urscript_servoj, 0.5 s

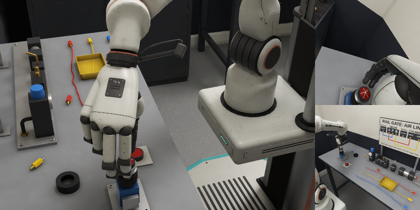R joints -24 3 108 20 49 -69, 523 311 130, 0 0 -100, 49 87 0, 55, tips 21 28 177, 34 104 178, 9 105 178, -14 57 94, -30 56 84. Torso joints 361. Camera 677 1017 786, -25 -77 -59, -95 30 0
servoj([-0.4155, 0.0467, 1.8936, 0.3407, 0.8572, -1.1974])
rq_move(152)
set_thumb([0.021, 0.028, 0.177])
set_index([0.034, 0.104, 0.178])
set_middle([0.009, 0.105, 0.178])
set_ring([-0.014, 0.057, 0.094])
set_little([-0.030, 0.056, 0.084])
set_torso([0.361])

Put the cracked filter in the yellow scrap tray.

servoj([-0.4169, 0.0462, 1.8977, 0.3435, 0.8530, -1.1975])
rq_move(200)
set_thumb([0.022, 0.043, 0.175])
set_index([0.033, 0.092, 0.177])
set_middle([0.009, 0.094, 0.177])
set_ring([-0.014, 0.057, 0.091])
set_little([-0.030, 0.056, 0.083])
